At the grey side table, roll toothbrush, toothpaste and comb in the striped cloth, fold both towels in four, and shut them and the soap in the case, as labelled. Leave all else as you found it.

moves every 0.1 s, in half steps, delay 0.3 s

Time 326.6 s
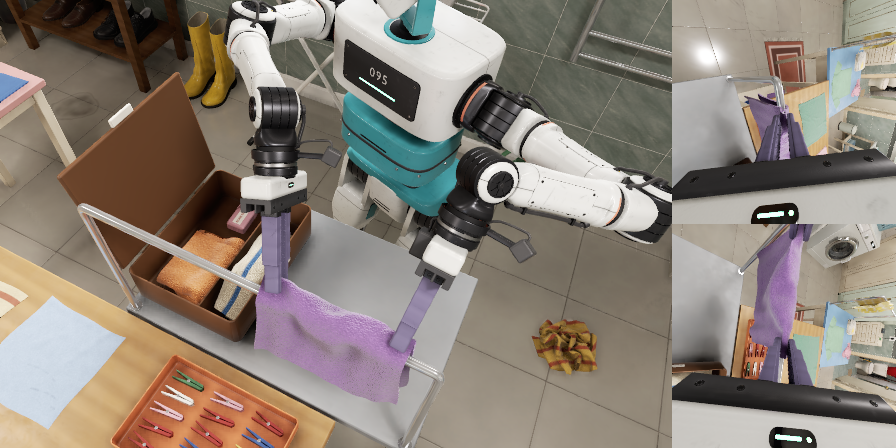C553 R484671353501576435464440429013e465633468 L529670331465580450465440428013e621645375

R500500500500500500497
hold
hold
hold
hold
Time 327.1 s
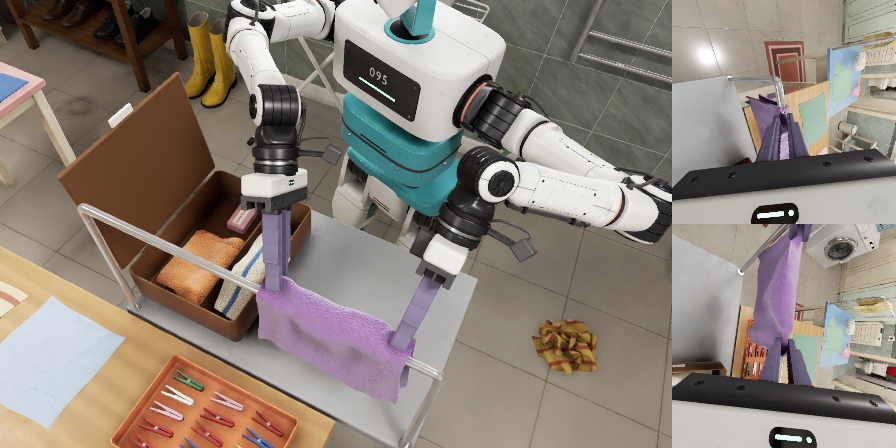C553 R484670353501576435464440429012e465633468 L529670331465580450465440428012e621645375

hold
hold
hold
R500498503500500500494 L501496501500500500494
R502494504500500500494 L504494504500500500494
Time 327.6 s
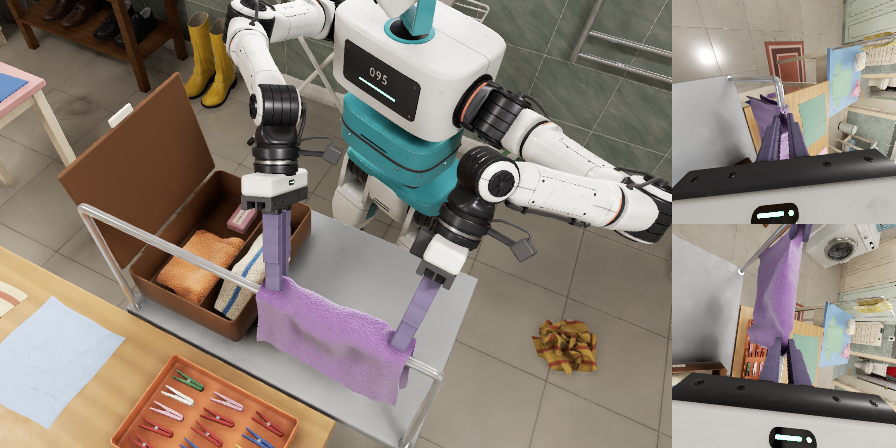C553 R484670353501576435464440429012e465633468 L529670331465580450465440428012e621645375

R500492506500500500494 L504492504500500500494
R502492507 L504492504500500500495
L501498501500500500495
L501502501501500499495
L500502500
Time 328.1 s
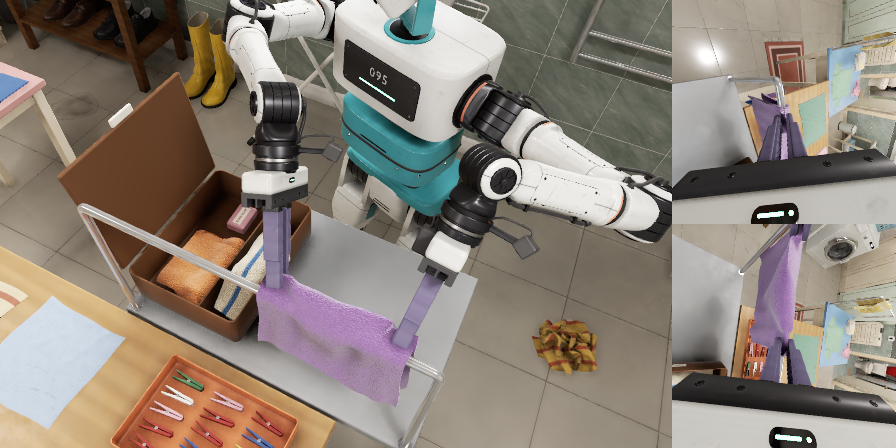C553 R484669354501576435464440429008e464632469 L530669331465579450465440428010e622645375

hold
hold
hold
hold
hold
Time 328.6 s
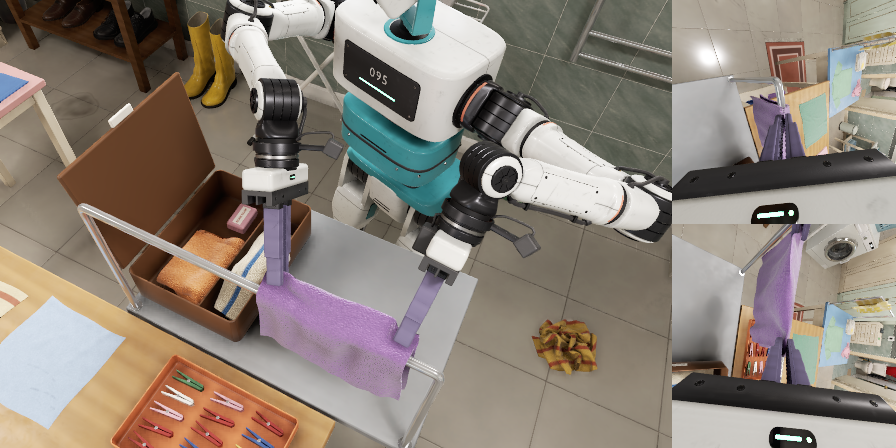C553 R484669354501576435464440429008e464632469 L530669331466580451464440428006e622644375

hold
hold
hold
R505480512504500498500 L506480514503500500500
R509460526507502498500 L511460526507500498500e497476506
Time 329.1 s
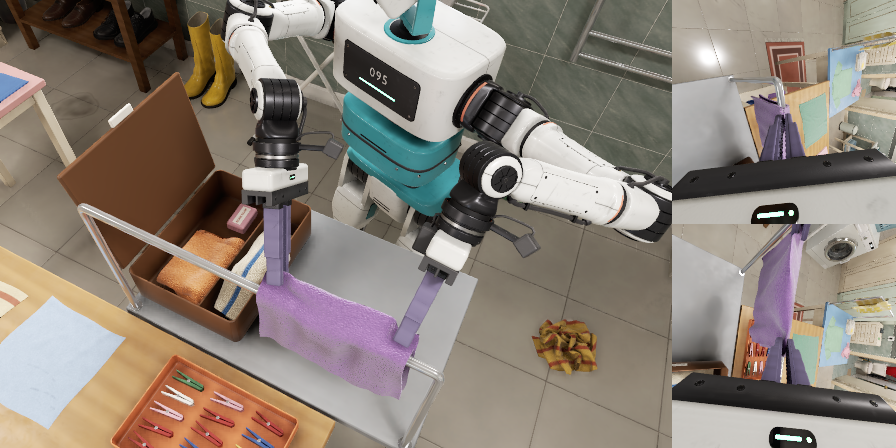C553 R484669354501576435465440429008e464632469 L530669331466580451464440428006e621644375

R510450533510502498500 L512450532510502498500
R510454533510502498500 L512452532510502498500
R512460535510502498500 L513460536508500497500
R515464540510500498500 L516464542510500495500
R515464546510500498500 L518464546510500495500
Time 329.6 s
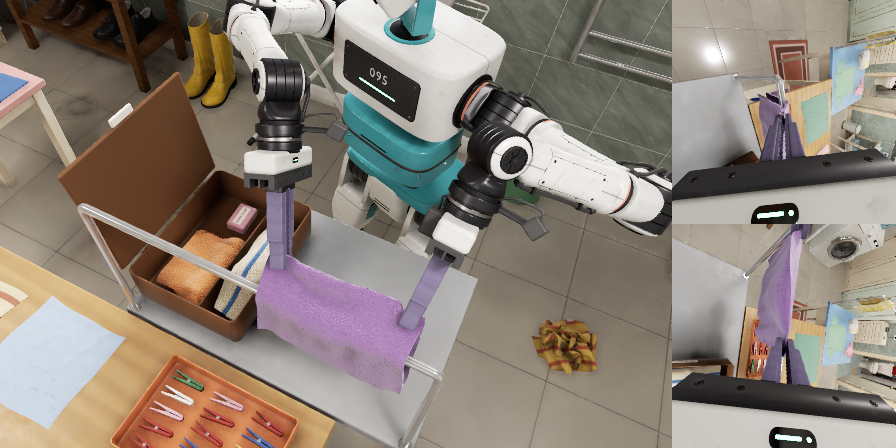C553 R486660360502579439463444426008e466627471 L532660337466583455463444426006e621640376

R515464546510502498500 L517466544510500495500
R515466546510502498500 L518466543510500495500
R515470546511502499500 L518470543510500495500
R517490550514502496500 L517490550511500494500
R520510553518502495500 L519510554515500492500
